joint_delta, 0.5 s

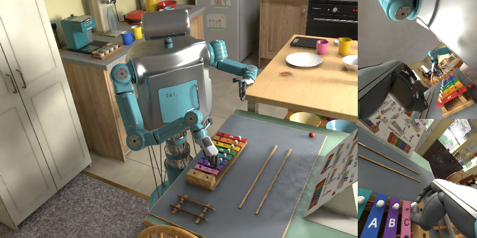R joints 36 5 -54 107 0 -96 49, 448 9 90, 0 0 -100, 99 11 0, 2, tips 17 34 106, 19 57 109, 6 45 63. L joints -58 5 54 127 139 -76 -98, 159 321 182, 59 -49 -64, -49 41 -76, 19, tips 16 -23 106, 17 -71 108, 7 -44 74. Torso joints 328. Base. Camera 1517 -466 1098, -80 26 -54, 37 93 -9

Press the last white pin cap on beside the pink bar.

R495500485477482513500498t501508497i501491495m500500500 L500500500500500500500501t500500500i500500500m500500500 B500500500
